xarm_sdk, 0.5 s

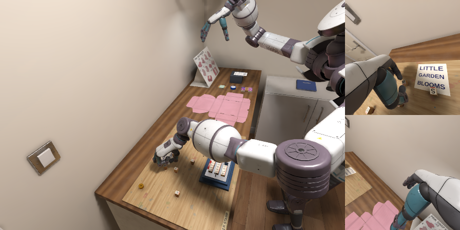R 620 -311 1375, 0 0 -100, 100 0 0, 119, tips 21 -14 152, 30 130 154, 6 130 155. L 843 291 908, 0 0 -100, -92 -40 0, 9, tips 24 -37 133, 26 -79 135, 9 -54 93. Base. Camera 642 915 1644, 19 -81 -56, -98 -18 -8
right.set_servo_cartesian([619.6, -310.9, 1375.2, 179.8, 0.0, 90.0])
right.set_gripper_position(850)
right.move_thumb(21.3, -13.6, 151.9)
right.move_index(30.0, 129.6, 153.6)
right.move_middle(5.7, 130.2, 154.5)
left.set_servo_cartesian([842.9, 291.4, 908.4, 179.9, 0.1, -66.5])
left.set_gripper_position(66)
left.move_thumb(23.9, -37.3, 133.5)
left.move_index(26.0, -79.4, 135.3)
left.move_middle(8.9, -54.3, 92.6)
base.move(0.0, 0.0, 0.0)

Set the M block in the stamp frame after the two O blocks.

left.set_servo_cartesian([856.4, 291.7, 891.6, 180.0, 0.1, -66.0])
left.set_gripper_position(76)
left.move_thumb(23.9, -36.6, 132.8)
left.move_index(26.0, -80.4, 135.3)
left.move_middle(8.9, -54.3, 92.7)
base.move(0.0, 0.1, 0.0)
